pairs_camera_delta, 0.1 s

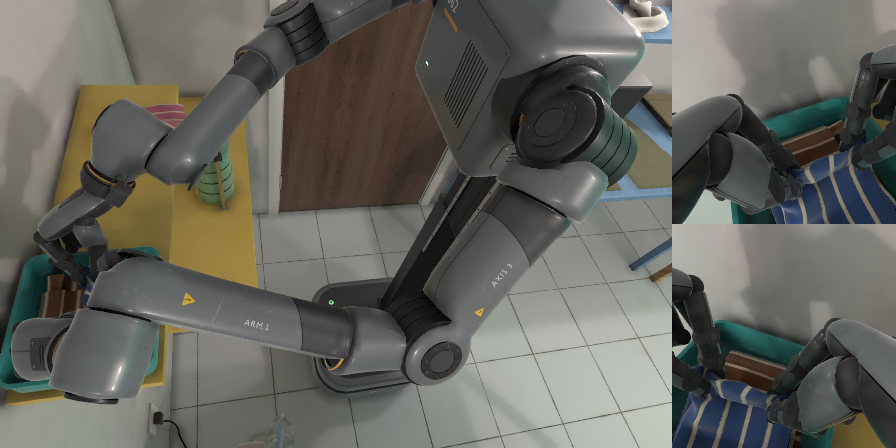R -358 73 590, 1 86 50, -98 11 -16, 0, tips 16 34 125, 24 50 125, 6 51 125, -14 42 56. L -340 137 548, -14 11 98, 98 -11 15, 0, tips 16 -35 124, 24 -51 125, 6 -51 125, -14 -42 57. Base. Camera 1026, 14 -56 -82

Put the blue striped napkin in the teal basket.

R: position x=-8 y=+3 z=+2 rotation rx=+0.0 ry=+0.0 rz=+0.1 thumb thumb_x=+4 thumb_y=+36 thumb_z=-16 index index_x=-1 index_y=-17 index_z=-8 middle middle_x=+0 middle_y=-13 middle_z=-8 ring ring_x=+0 ring_y=+0 ring_z=+0 | L: position x=-8 y=+3 z=+2 rotation rx=+0.0 ry=-0.1 rz=+0.0 thumb thumb_x=+5 thumb_y=-35 thumb_z=-16 index index_x=-1 index_y=+18 index_z=-8 middle middle_x=+0 middle_y=+14 middle_z=-9 ring ring_x=+0 ring_y=+0 ring_z=+0 | base forward=+0 left=+0 turn_left=+0.0
